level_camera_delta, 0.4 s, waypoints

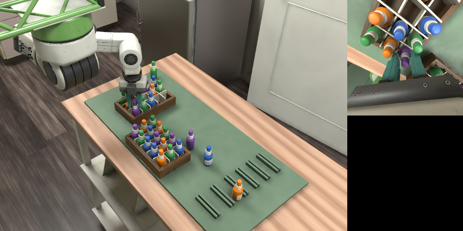R -146 895 1051, 0 100 0, 100 0 -7, 27. Base. Camera 992, 0 67 74, 100 0 0

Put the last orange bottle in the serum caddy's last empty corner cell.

R500483500 B500500500
